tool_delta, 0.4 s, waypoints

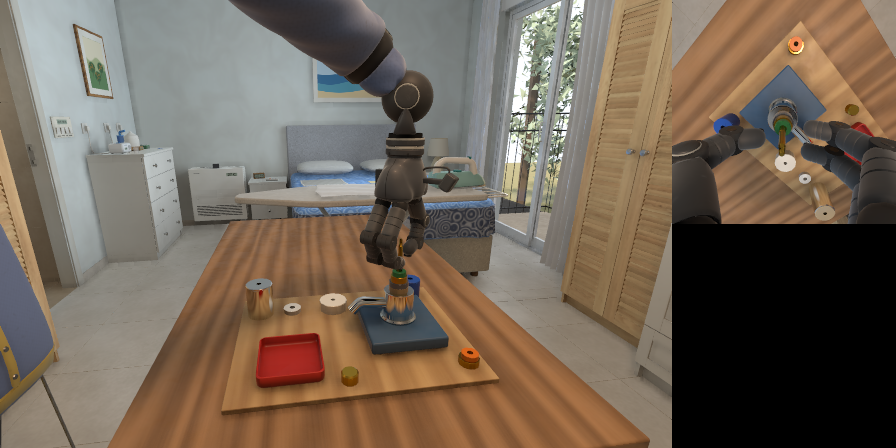R 107 232 561, 0 100 0, -62 0 -79, 42, tips 0 -33 159, 15 32 160, -15 32 160. Base. Camera 1197, 0 28 96, 100 1 0

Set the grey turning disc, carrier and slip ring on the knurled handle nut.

R499500549500500500499t500500500i500500500m500500500 B500500500
